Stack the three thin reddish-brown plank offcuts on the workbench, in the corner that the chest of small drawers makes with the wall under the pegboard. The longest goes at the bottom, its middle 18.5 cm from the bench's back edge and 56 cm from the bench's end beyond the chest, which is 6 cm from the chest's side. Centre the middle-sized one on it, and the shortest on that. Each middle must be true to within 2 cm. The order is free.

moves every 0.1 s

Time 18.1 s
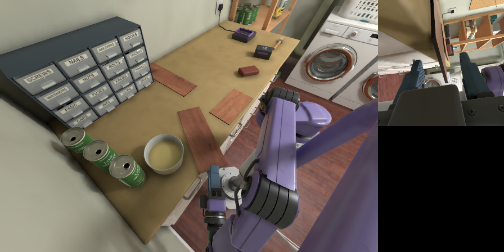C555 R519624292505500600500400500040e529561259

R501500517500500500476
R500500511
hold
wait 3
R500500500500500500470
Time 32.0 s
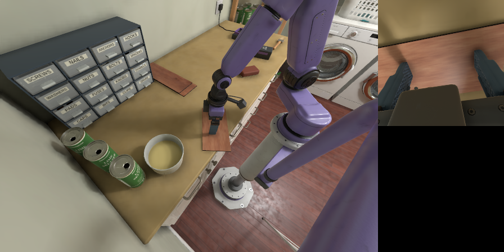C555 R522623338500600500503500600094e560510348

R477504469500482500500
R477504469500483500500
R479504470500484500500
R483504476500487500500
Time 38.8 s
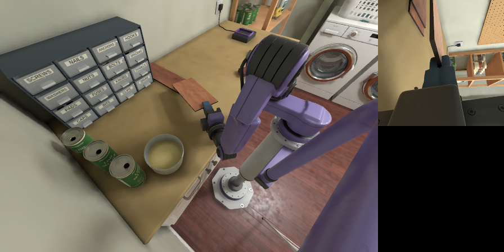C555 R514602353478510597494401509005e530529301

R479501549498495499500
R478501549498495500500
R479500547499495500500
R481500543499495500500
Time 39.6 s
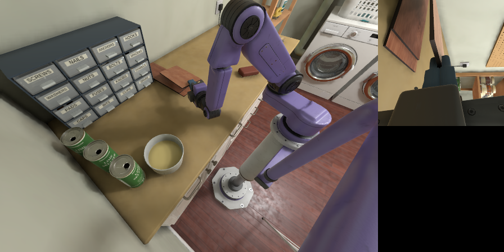C555 R500603385468516593490401514005e525527334

hold
R500499500
R499499501
R497500506500498500500
R493500513500495499500
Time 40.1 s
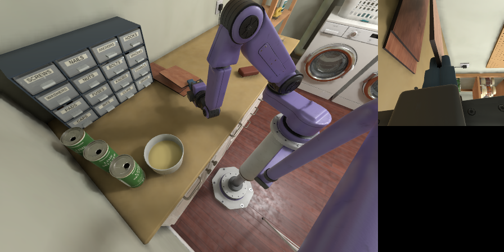C555 R499603386466516593490401514005e525526335

R488499522499493498500
R484500529498491498500
R482500532497489498500
R482500532497489497500
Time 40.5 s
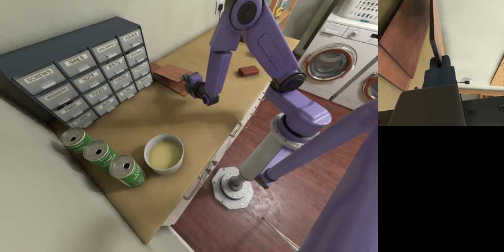C555 R493603398454522586484403516005e529524349

R484501526498492498500
R487503518499495499500
R488505511
R490505508
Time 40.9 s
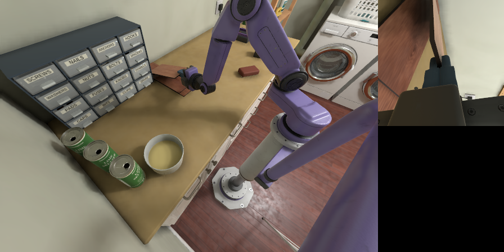C555 R487605407448525581480404517005e531525359

R490506506501499501500
R492506505
R496503502
R498501500500500500500
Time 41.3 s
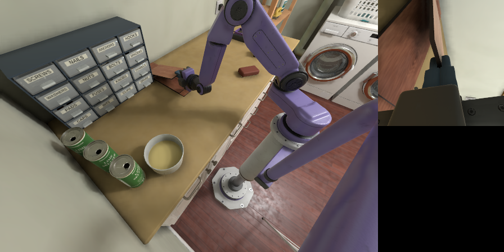C555 R484607409447525581480403516005e529527361

hold
R500499500
R500499500500500500538
hold
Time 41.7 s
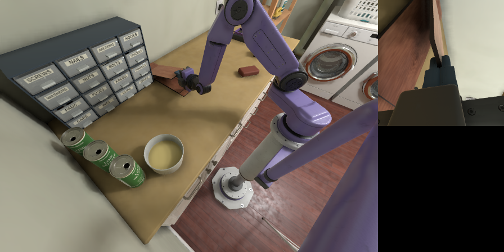C555 R483607409447526581479404517005e529527361

hold
hold
hold
hold
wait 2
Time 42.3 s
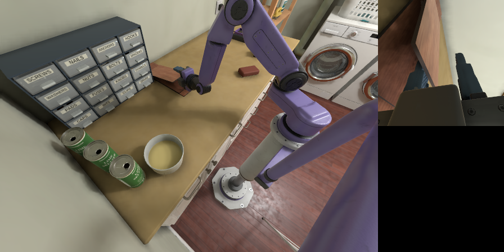C555 R483607409447525581479404517043e529527361

R500503500495500498500
R500507501490501496500
R500509502487502494500
R500510502485501493500
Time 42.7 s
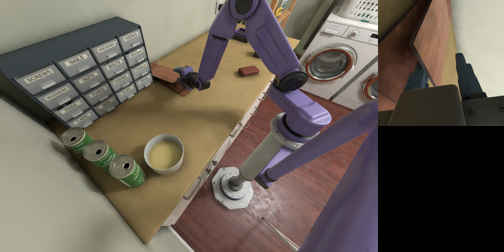C555 R483610410450538578474408529043e532524362

R500510501484501493500
R501510501484501493500
R501509500485501492500
R501508499485501492500
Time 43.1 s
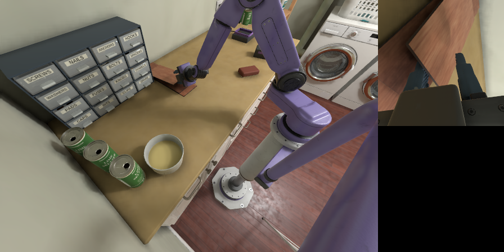C555 R484614410457561566465421550043e537519365

R502507498485501492500
R503505497486501491500
R503503496487500491500
R502502495488499492500
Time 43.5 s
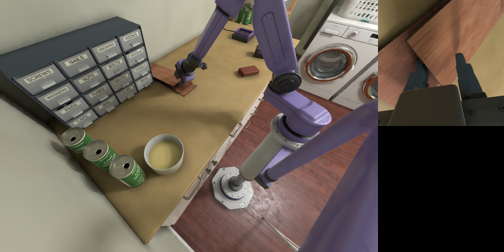C555 R485617409468581549456441568043e538514366

R503501493491500494500
R505498490495500497500
R507491490497500498500
R507480492499500499500
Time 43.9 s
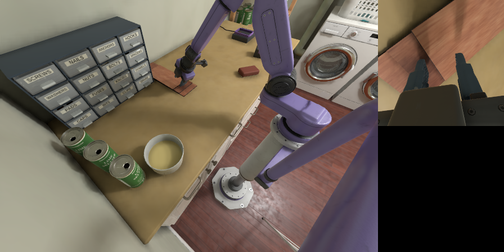C555 R487615405472586543453449572043e539512364

R506476493
R504480495
R502488497
hold
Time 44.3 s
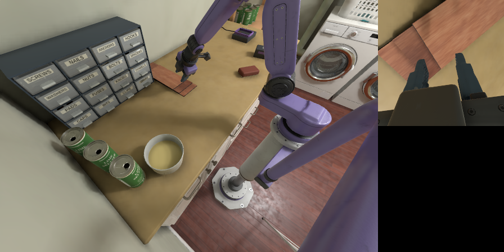C555 R488607403472586543453449572043e545507359

hold
R501499500500500500540
R503492498500500500540
R505484496500500500540
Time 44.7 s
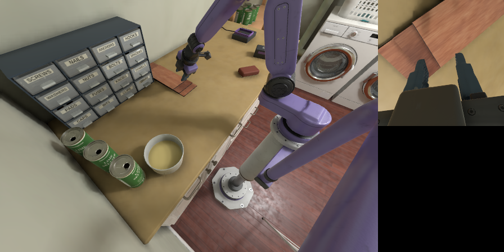C555 R489605402472586543453449572043e546506358

R507474494500500500540
R509468493500500500528
R508472493
R506481495
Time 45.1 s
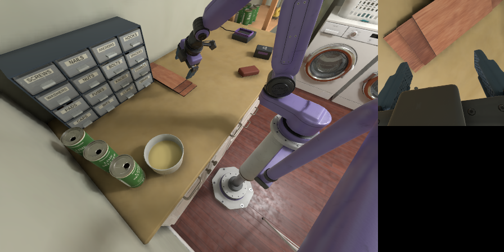C555 R492593399472586543453449572094e557502353

R503490497
hold
hold
hold
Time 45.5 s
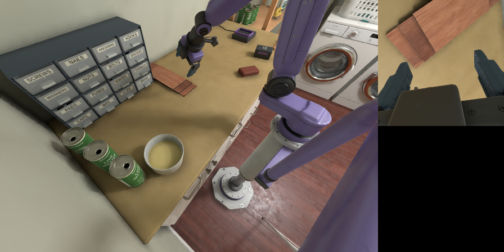C555 R493590398472586543453449572094e559502352

hold
hold
hold
hold
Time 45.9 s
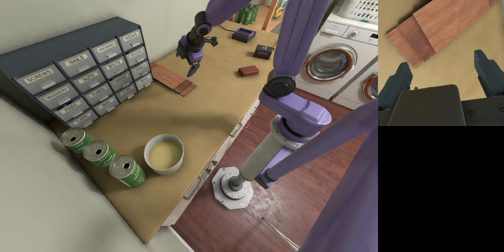C555 R493590399472586543453449572094e559502352

hold
hold
hold
hold
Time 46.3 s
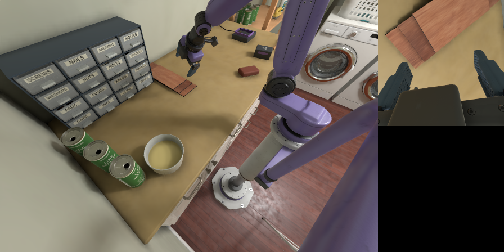C555 R493590399472586543453449572094e559502352

done
